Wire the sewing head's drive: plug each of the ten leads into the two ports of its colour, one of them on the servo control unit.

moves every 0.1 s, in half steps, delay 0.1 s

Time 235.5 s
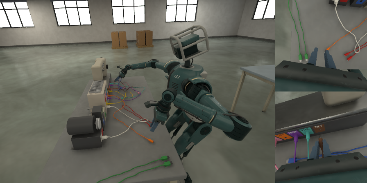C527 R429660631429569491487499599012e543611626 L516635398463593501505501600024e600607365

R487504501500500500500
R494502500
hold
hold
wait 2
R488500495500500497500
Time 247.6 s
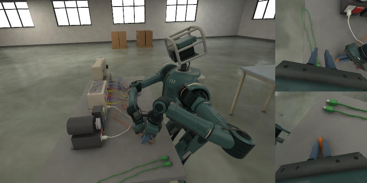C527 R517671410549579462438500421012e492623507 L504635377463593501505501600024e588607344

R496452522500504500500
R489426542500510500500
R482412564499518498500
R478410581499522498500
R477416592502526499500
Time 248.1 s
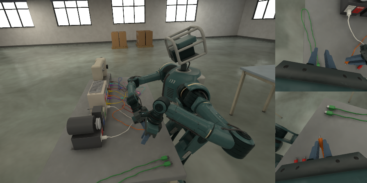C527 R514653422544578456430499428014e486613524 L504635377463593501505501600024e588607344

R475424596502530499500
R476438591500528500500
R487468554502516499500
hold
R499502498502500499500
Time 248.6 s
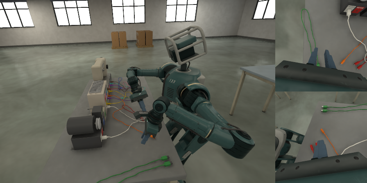C527 R509638442534578448417499444000e485606544 L504635377463593501505501600024e588607344

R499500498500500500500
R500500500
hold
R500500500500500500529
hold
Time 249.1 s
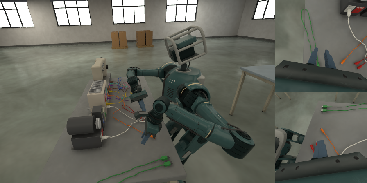C527 R509638441534578448417500445000e485606544 L504635377463593501505501600024e588607344

hold
hold
hold
hold
hold
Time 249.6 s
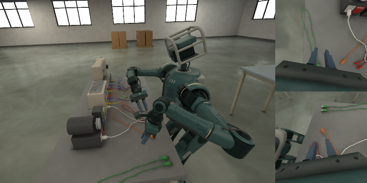C527 R509638441534578448417500445029e485606544 L504635377463593501505501600024e588607344

R497492503
R495486507
R493498495500492500500
R494516476500480500500
R505548451500468500500
R515576436501458502500
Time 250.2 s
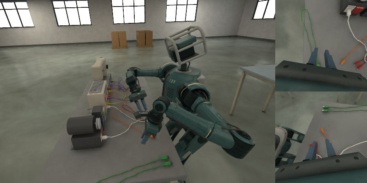C527 R507639438539578452423500436029e485609537 L504635377463593501505501600024e588607344

R520586437501458502500
R518580447500464500500
R514568464500478500500
R511552479
R508532493500498503500
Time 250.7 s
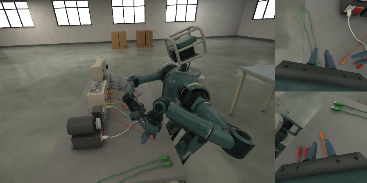C527 R512659425552579467445500416029e488619519 L504635377463593501505501600024e588607344

R503514497
R500506500500500500500
R500502500
hold
hold
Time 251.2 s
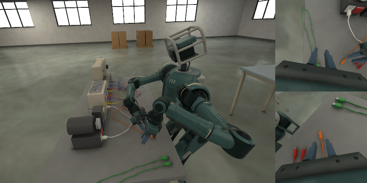C527 R513663424552579467446500416029e488621518 L504635377463593501505501600024e588607344

R509502495
R518506490
R529514482
R535522477
R528530481
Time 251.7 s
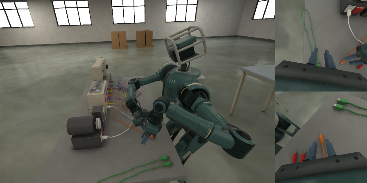C527 R518665421552579467446500416029e489622515 L504635377463593501505501600024e588607344

R515532490
R506524495
R502514499500500500471
hold
hold
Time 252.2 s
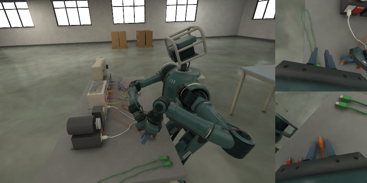C527 R521671419552579467446500416023e491625512 L504635377463593501505501600024e588607344

hold
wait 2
R500500500
R498494501
R498480507
R493450522500506500500
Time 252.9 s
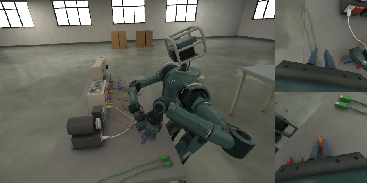C527 R521670419552579467446500416012e490624513 L504635377463593501505501600024e588607344

R486424539500510500500
R481412560500516500500
R475410575500524500500
R472414586500528500500
R470422593500530497500e498452616
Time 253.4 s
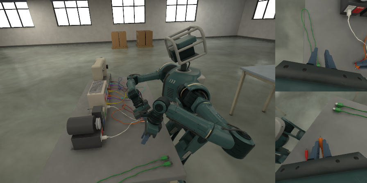C527 R516651432546579460435499424012e486615529 L504635377463593501505501600024e588607344

R470432596500534497500
R468440597500536500500
R468448600502538499500
R467454601502540499500
R465462605500542500500
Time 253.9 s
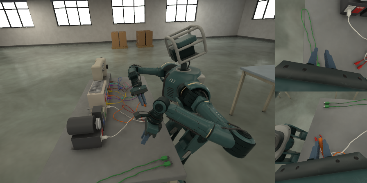C527 R507632461529579446412500452012e492603568 L504635377463593501505500600024e588606344

R465468605500544500500
R465474605502544499500
R463480607502544499500
R462484608502546499500
R462490608500546500500
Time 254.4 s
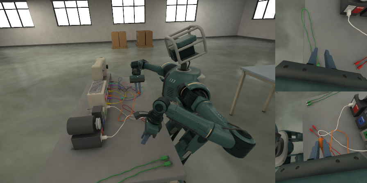C527 R498625487507579439401500488012e510601592 L504635377463593501505500600024e588606344

R461496607500546500500
R459500608502548499500
R458502609503548500500
R456508608501548502500
R453512608500548500500e582510521
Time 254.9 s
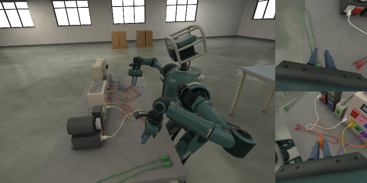C527 R487624517480579442405500533012e539602608 L504635377463593501505501600024e588606344

R451516607500546500500e571510514
R449522606502546499500e556506509
R448528604502546499500e542502506
R445534601501546502500e532500503
R441538600501544502500e520502504
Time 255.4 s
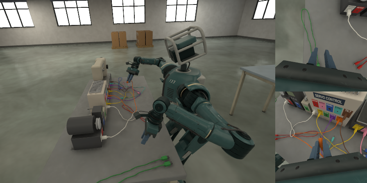C527 R472630549455579458432501573012e559604612 L504635377463593501505501600024e588607344

R439544597500542500500
R436548594500540500500
R432554589501538502500
R427558586501536502500
R424562580500532500500
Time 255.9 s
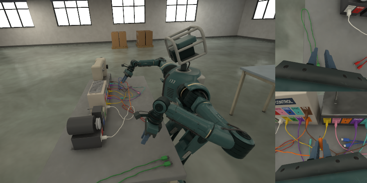C527 R454643575442579478465500593012e555604612 L504635377463593501505501600024e588607344

R423564573500528500500
R425562558501524502500
R431554542501518502500
R443540526500510500500
R458526513500504500500
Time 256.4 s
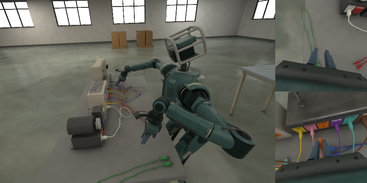C527 R434659591439579491486500599012e540607609 L504635377463593501505501600024e588607344

R474514504
R487506498
R496502498
R499500498
hold
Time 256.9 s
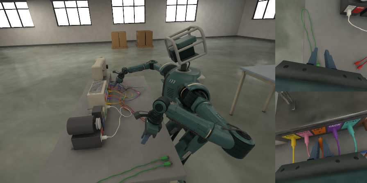C527 R430662593439579492487500599012e537608608 L504635377463593501505501600024e588607344

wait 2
R490500501
R482498500502500499500
R483498499
R486500499
R489500499
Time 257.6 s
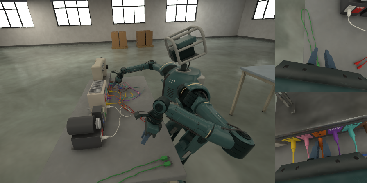C527 R427662592440579492487500599012e534609607 L504635377463593501505501600024e588607344

R489500499
R486500499
R485500498
R483500496
R479500497
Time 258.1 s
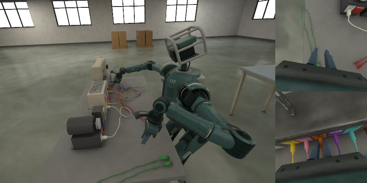C527 R424662592440580493487500599012e531610606 L504635377463593501505501600024e588607344

R478500496
R478498496
R475500496
R478498496
R490498498
